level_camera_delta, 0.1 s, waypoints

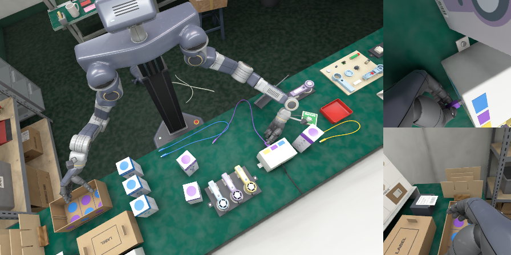R -597 864 114, 26 71 -66, -93 0 -36, 93, tips 15 -7 124, 21 101 125, 3 100 125, -13 101 122, -27 98 106. L 290 1071 398, -69 10 -72, -16 -99 2, 0, tips 18 -37 124, 18 -56 126, 5 -41 109, -10 -42 56, -22 -41 51. Base. Camera 1111, -11 90 43, 99 12 0

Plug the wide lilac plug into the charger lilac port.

R500501499500498500501t500500500i500500500m500500500l500503499 L503499494500501499501t503483494i501515494m501502501r500500500l500500500 B500500499
